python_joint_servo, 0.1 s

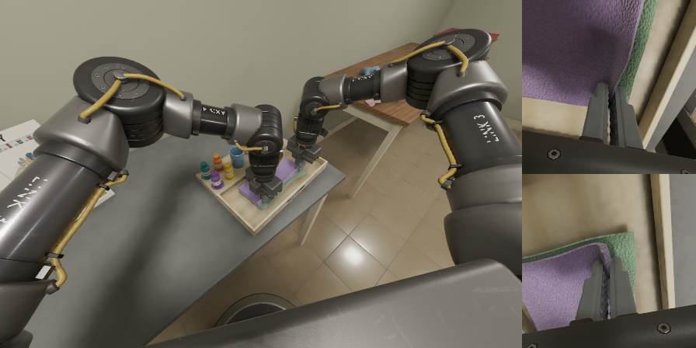R joints 107 27 -125 93 -62 13 30, 566 -255 49, 1 0 -100, -83 -56 -1, 4. L joints 103 -15 -112 85 -65 15 135, 453 -89 49, 0 0 -100, -83 -56 0, 4. Torso joints 662. Base. Head -11 49. Camera 127 -15 555, 65 -13 -75, -20 -98 0
right.servo_j([1.866, 0.469, -2.185, 1.618, -1.078, 0.235, 0.531])
right.gripper.move(0.004)
left.servo_j([1.804, -0.270, -1.960, 1.480, -1.142, 0.267, 2.357])
left.gripper.move(0.004)
torso.move(0.662)
base.move(0.000, 0.000, 0.000)
head.move(-0.200, 0.850)

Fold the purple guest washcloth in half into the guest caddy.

right.servo_j([1.864, 0.467, -2.186, 1.607, -1.081, 0.248, 0.523])
right.gripper.move(0.022)
left.servo_j([1.804, -0.271, -1.960, 1.478, -1.142, 0.268, 2.355])
left.gripper.move(0.023)
